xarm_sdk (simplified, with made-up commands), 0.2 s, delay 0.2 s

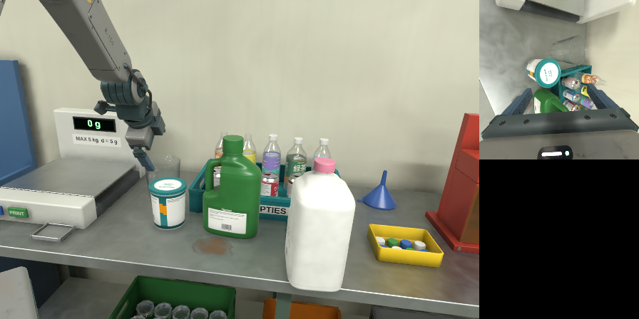R 489 434 264, 45 45 -77, 53 56 64, 110. Camera 176 -332 527, 57 75 -34, 80 -60 4
arm.set_servo_cartesian([489.0, 434.4, 264.3, 140.4, 0.7, 136.2])
arm.set_gripper_position(850)

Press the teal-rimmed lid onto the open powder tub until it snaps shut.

finish()
